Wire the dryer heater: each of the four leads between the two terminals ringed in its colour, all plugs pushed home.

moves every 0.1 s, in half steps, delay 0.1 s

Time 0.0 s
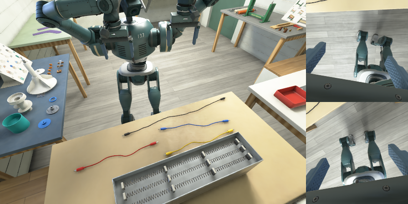C547 R461587403500600501400500493110e390545422 L535580412501600500400501494110e577543471

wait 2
L502502497498502499500
L502504492496504500500
L504506486491506499500e499498506
L507508481489508498500e496494511
L510508476486510496500e497494512
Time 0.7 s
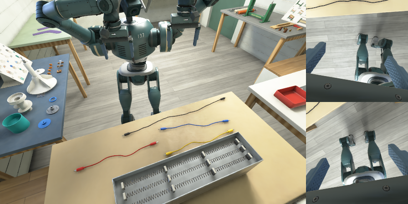C547 R461587403500600501400500493110e390545422 L535581410501600496400501497110e577543472

L513510470481514496500e499496513
L516510465480516495500e500498516
L521510461477520491500e499496518
L524508456474524489500e497496521
L527508454471528485500e496496526
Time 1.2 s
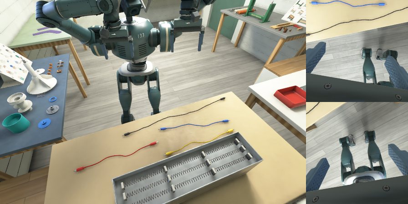C547 R461587403500600501400500493110e390545422 L539583401505598479401507511110e577541475

L530504453469530482500e498496527
L534500450468534479500e497496528
L537498452467538473500e498498531
L539496453467540469500e497498536
L538490455465544465500e496498537
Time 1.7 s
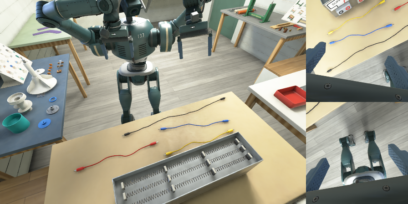C547 R461587403500600501400500493110e390545422 L548584388511586450412532536110e576541482

L537486461465548461500e498502538
L534484467466550455500e497502540
L528482472467552450500e496502542
L519476479465552449500e497506545
L506460482458548457500e502512543
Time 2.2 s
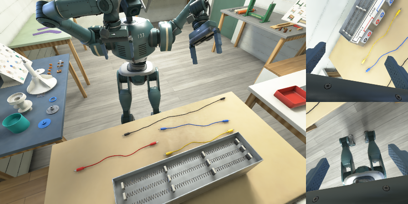C547 R461587403500600501400500493110e390545422 L556580379510562422454572552110e575541492

L489440484450542475500e507516539
L475420487446540489500e514524536
L478406501441540490500e526540539
L500402519436538478500
L520410533435536464500
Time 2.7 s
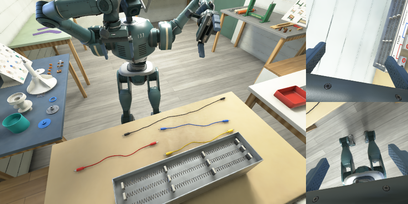C547 R461587403500600501400500493110e390545422 L553561377485518403487597520110e578547503

L523426539434532454500
L508446542434530450500
L489468542438528447500e551604496
L471488541439530446500e545596483
L453506540441530442500e540592468
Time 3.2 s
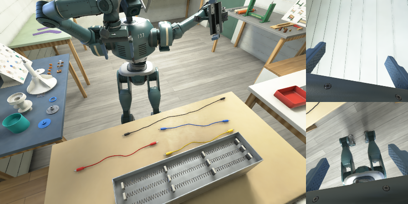C547 R461587403500600501400500493110e390545422 L555547388455476414526589462110e592571508

L436522537442532440500e535582453
L424536534443534439500e529572443
L413552532443536436500e524560433
L408566529444536434500e519550428
L409576528445536432500e513536424
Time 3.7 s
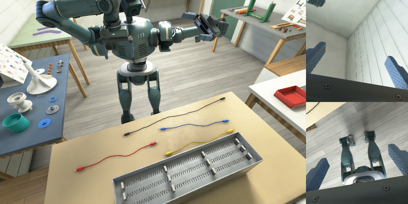C547 R461587403500600501400500493110e390545422 L536555398417475449542534416110e600591496

L413584525446538431500e506524420
Re499498502 L423592520448538430500e501512419
L433596516451538429500e496502421
L443602513450540424500e489488419
L460602504453538426500e488480426
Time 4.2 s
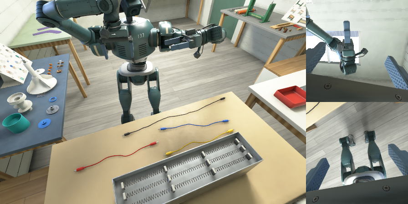C547 R461587403500600501400500493110e390545422 L516578403403518485509471405110e602597476

L479594497458536429500e484470433
L494586490461534428500e483464439
L510574483465532430500e478456443
L522564478468530432500e479456453
L531552474470526433500e478456459
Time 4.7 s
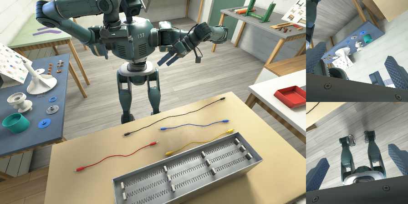C547 R461587403500600501400500493110e390545422 L514601401430571497453451426110e598589458

L540536472472522437500e476456465
L543524470477518440500e477454472
L546512469481516445500e477454477
L547504472483514450500e478458482
L543496474485510454500e480464486
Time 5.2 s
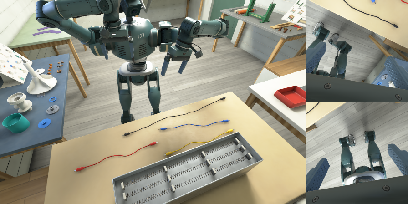C547 R461587403500600501400500493110e390545422 L524608393475596488420472447110e592577450

L541490478487508460500e481466489
L535488481488506465500e483470493
L530486485491504472500e485476494
L522488490493502477500e489482496
L517490491496502484500e492486498
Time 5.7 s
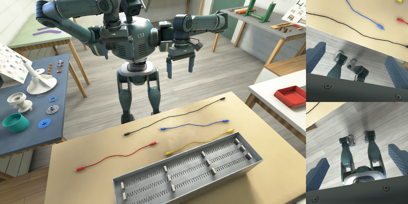C547 R461587403500600501400500493110e390545422 L534605388505598479411495454110e587569447

L510494494497502489500
hold
hold
hold
B505500505
B517500516
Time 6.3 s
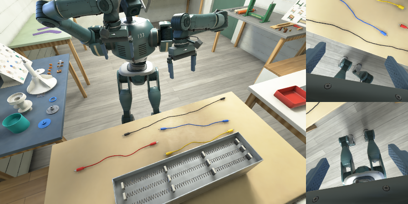C547 R461587403500600501400500493110e390545422 L536604387512597477411500455110e586567447

B533501530
B547502542
B556503551
B559503554
B556503552
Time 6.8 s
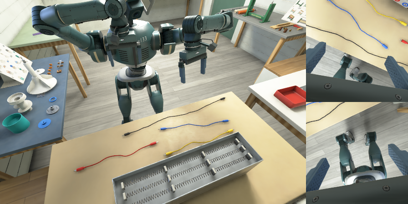C547 R473587385500600501402500482110e401545395 L549604378514597478416500445110e593567443

B549503546
B538502535
B523501521
hold
hold
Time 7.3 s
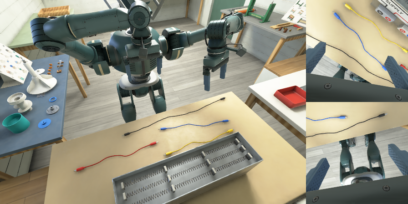C547 R493588363499600501405500467110e419545364 L569605368517597481425500434110e602567439

hold
hold
hold
hold
hold
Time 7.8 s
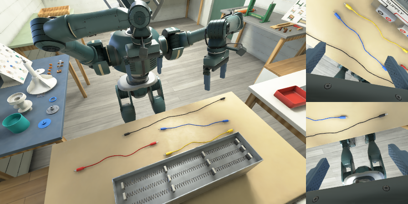C547 R492587364500600501405500467110e419545364 L569604369517597481425500434110e602567440

E494500
E473502
E443503
E416505
E406505
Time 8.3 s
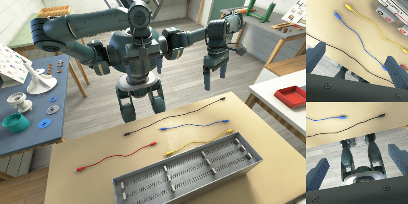C547 R492587364500600501405500467110e419545364 L569604369517597481425500434110e602567439

E418505
hold
hold
hold
hold
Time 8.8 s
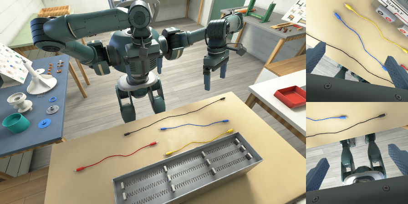C547 R492587364500600501405500467110e419545364 L569604369517597481425500434110e602567439

hold
hold
hold
R485514488497510501460 L486512493500492500460
R467532474494522500460 L467524485500482500460
R446550454489538501460 L446540473500470500460
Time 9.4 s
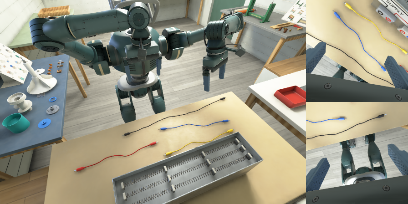C547 R490589363499600499404499472104e418545364 L567606368518597481428500431105e601567439

R433562443485548501460e438514502 L433550467500462500460
R428568439485552501460e437514504 L428556463500460500460
R427568441485552501460e442518503 L426554464500460500460
R425568441484552503463e446522503 L426556464500458500463
R423570440484552503500e451524502 L424558463500458500500
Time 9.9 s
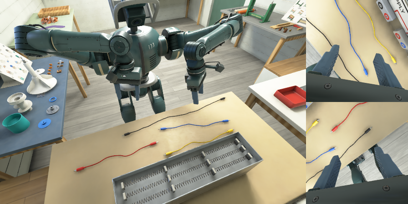C547 R473606348495599488401497516059e403549364 L549619359523597489455501411060e591563420

R425568441485552501500e455526501 L426556464499458502500
R425568441485552501500e460526501 L426554464499460502500
R425568442487546502500 L428554465500466500500
R423570442491540501500e457550489 L426556464500472500500
R423572442497534501500e453572484 L424556463498476499500
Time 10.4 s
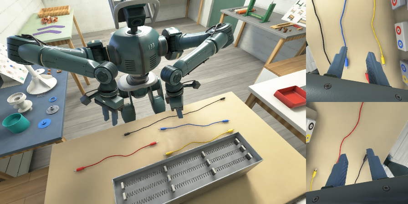C547 R453624333485597479418500558036e391557364 L530634350526597498489501401036e574566400

R423574440499530502500e454578486 L424556463498478499500
R421574439500530500500e458570494 L426556464500478500500
R423572442500530500500e463564498 L426554464499478502500
R422572444500530500500e473556499 L426554464499478502500
R423576442499530502500e480554497 L426556464498478499500
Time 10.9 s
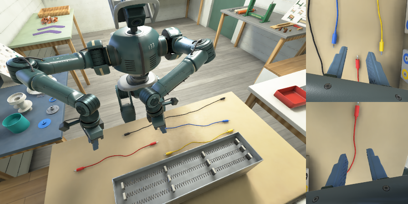C547 R432644317480597485438499578036e380575361 L510648340526596503510501400036e553575386

R425576442499530502500e487550495 L429558465498476499500
R432572451500532500500 L440558471498476499500
R455558470498530499500 L468550483499478502500
R479540487498526499500 L493536496499482502500
R495520496498516499500 L506520502
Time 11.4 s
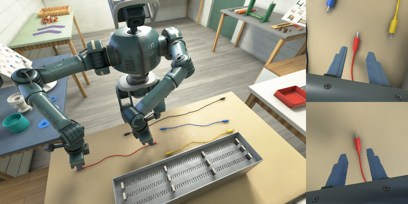C547 R416662306476597491462499592036e377586360 L496663334525596509530501405036e533589380

R500506500500506500500
L500500500500500500500
hold
hold
R496510499500500500490 L504510501500500500490
